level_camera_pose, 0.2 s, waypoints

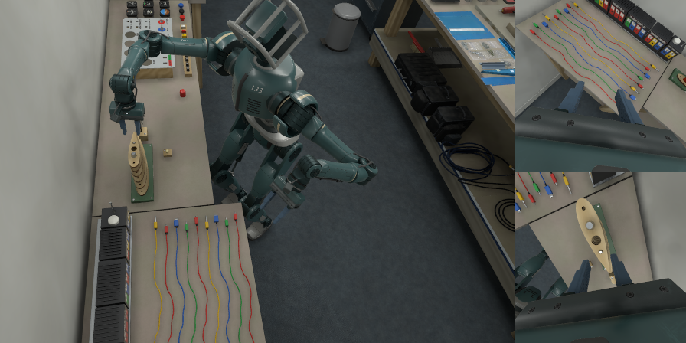R -354 1068 905, 0 100 -10, -100 -1 -4, 37. L 158 1075 595, -51 74 -43, -64 0 77, 57. Base. Camera 1357, 9 81 58, 99 -11 0
R412767476500600490400499496037 L540769399449574457436500577057 B500500500

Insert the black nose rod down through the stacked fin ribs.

R410767490498599484400499506022
